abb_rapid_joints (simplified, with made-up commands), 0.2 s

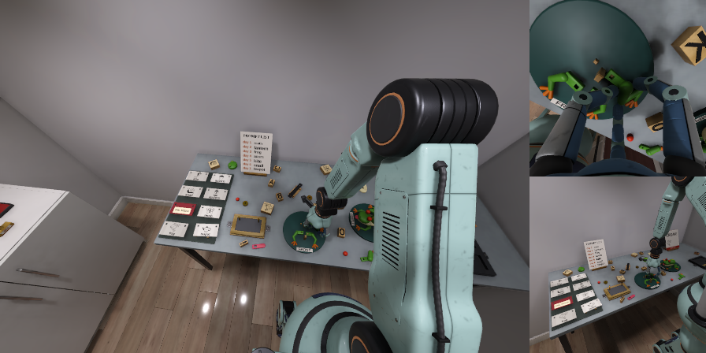R joints -6 39 131 -7 6 91, 355 40 30, 1 0 -100, 21 -98 1, 32, tips 0 -7 146, 29 17 146, -27 16 146. Torso joints 322. Base. Camera 42 218 766, 61 7 -79, 11 -99 0
MoveAbsJ [-6.5,38.6,130.7,-6.6,6.2,90.6], v10, fine, tool0;
g_MoveTo 31.9;
Set_thumb [0.0,-7.5,146.4];
Set_index [28.5,16.8,146.3];
Set_middle [-26.8,16.0,146.3];
Set_torso [321.9];
Set_base [0.0,0.0,0.0];

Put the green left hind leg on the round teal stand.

MoveAbsJ [-6.5,36.7,131.2,-5.4,7.6,89.4], v60, fine, tool0;
g_MoveTo 66.2;
Set_thumb [0.0,-33.5,146.4];
Set_index [43.5,24.8,146.3];
Set_middle [-40.8,24.0,146.3];
